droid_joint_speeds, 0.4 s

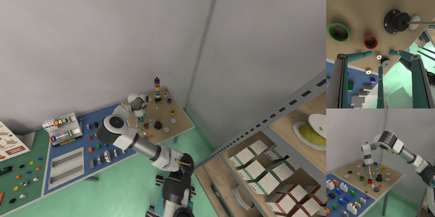R joints 134 -3 114 110 46 75 -43, 408 -462 82, -23 23 -95, -69 65 33, 58, tips 0 -35 199, 30 18 200, -31 18 199. Torso joints 234. Base. Head -74 53. Camera 131 -79 948, 17 -58 -80, -96 -28 0

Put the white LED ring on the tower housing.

[-0.01, -0.10, 0.13, 0.14, 0.05, -0.15, -0.11, 0.67, 0.000, 0.000, 0.000, 0.000, 0.000, 0.000, 0.000, 0.000, 0.000, 0.000, 0.000, 0.000, 0.000, 0.00, 0.00]
